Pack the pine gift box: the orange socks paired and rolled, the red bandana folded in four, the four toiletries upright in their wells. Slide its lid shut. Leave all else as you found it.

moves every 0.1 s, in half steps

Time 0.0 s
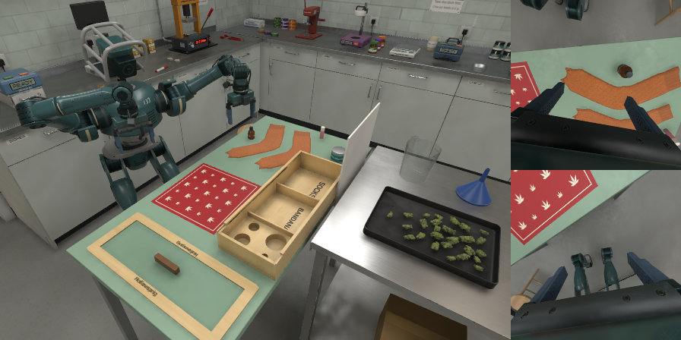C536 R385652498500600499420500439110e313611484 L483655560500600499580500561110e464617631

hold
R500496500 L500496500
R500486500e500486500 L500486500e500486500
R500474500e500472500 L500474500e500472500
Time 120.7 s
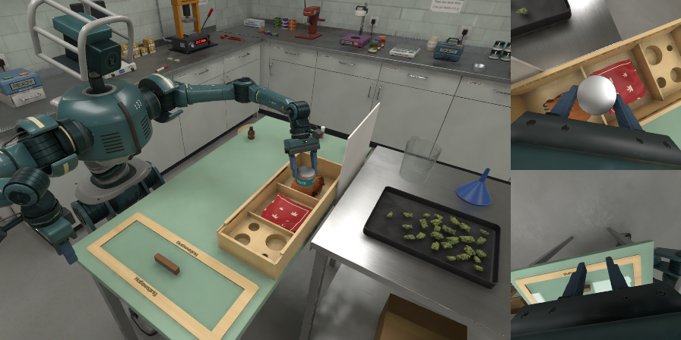C536 R383649369500600500418500557037e310611366 L539656457513590458405500469063e487613540

L445500401500526500500e504496430
L445500401500526498500e501494426
L445498401498526498500e497498425
L445498403498524500500e492498420
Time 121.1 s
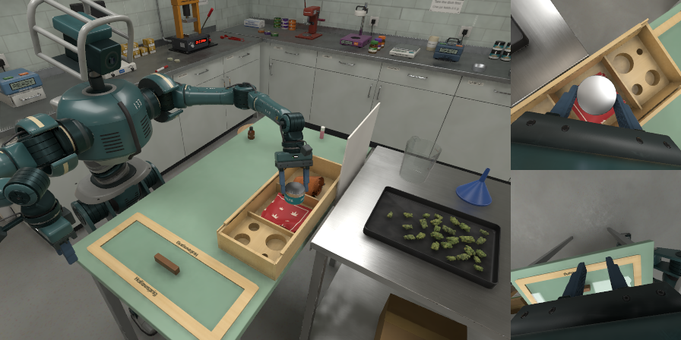C536 R383649369500600500418500557037e310610366 L528656434505590456401500489063e488613523

L446500405500522500500
L448504407500522498500
L452516418500518498500
L462530436500512500500
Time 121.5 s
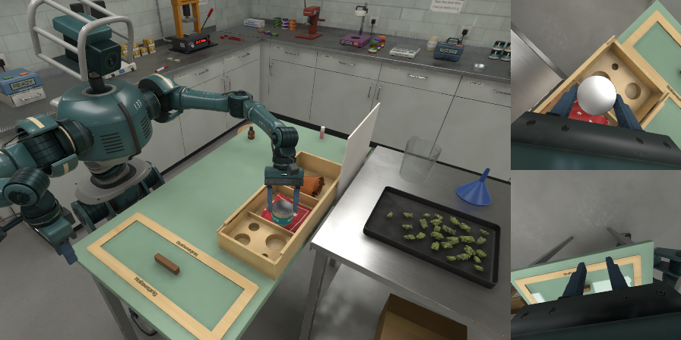C536 R383650369500600500418500557037e310611366 L517658414498590456400501505063e484613505

L477542458498506500500
L487548476498504500500
L496546491
L498536498
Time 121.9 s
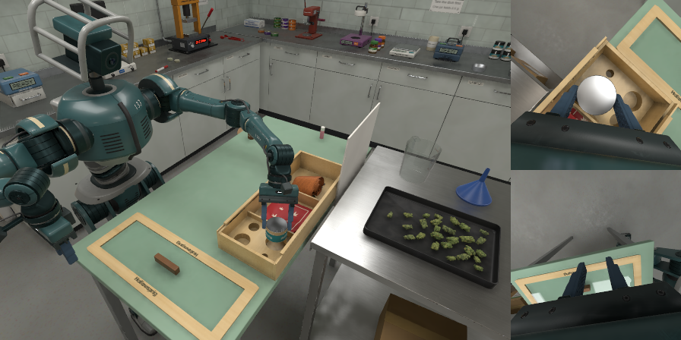C536 R383650369500600500418500557037e310611366 L514667408496590456400500509063e482618499

L500520502
hold
hold
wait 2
L502504500
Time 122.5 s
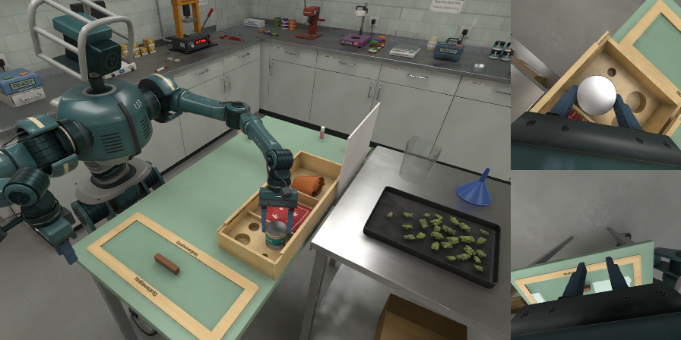C536 R383650369500600500418500557037e310611366 L514670408496590456400500509063e482620499

L504512499
L502516500
L500516500
L498520500
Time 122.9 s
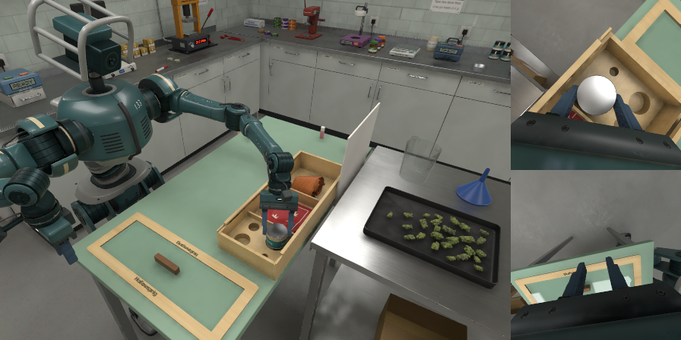C536 R383650369500600500418500557037e310611366 L514673408496590456400500509063e482621499

L500522500
L500522500
L500520500
L500516500
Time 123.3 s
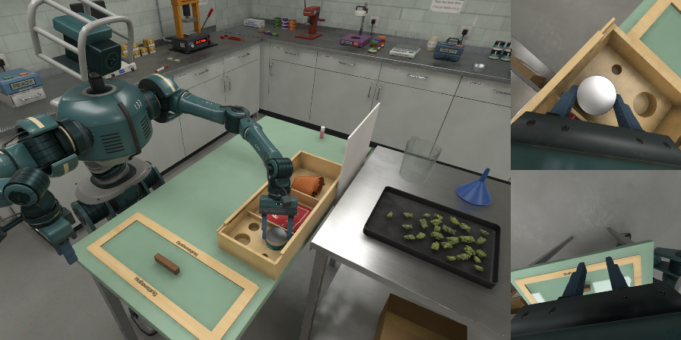C536 R383650369500600500418500557037e310611366 L514678408496590456400500509063e481624498

L500512500
hold
hold
hold
hold
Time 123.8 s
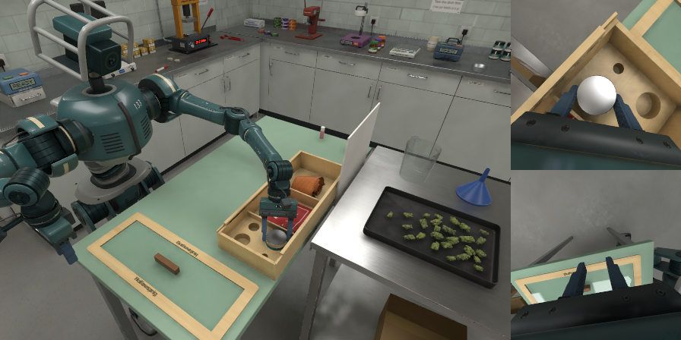C536 R383650369500600500418500557037e310611366 L514680408497590456400500509063e481625498

hold
L498498500
hold
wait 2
L500500500500500500510
